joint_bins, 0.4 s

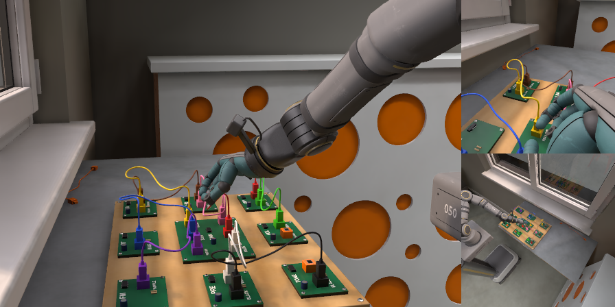R joints -39 68 -62 125 -16 -25 141, 494 -217 886, 68 0 -73, 0 -100 0, 8, tips 14 24 90, 15 54 92, 6 36 62. Torso joints 583. Base. Camera 580 553 1133, -17 -96 -22, -99 17 -1

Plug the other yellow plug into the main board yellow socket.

128 129 128 128 128 128 128 27 128 128 128 128 128 128 128 128 128 128 128 128 128
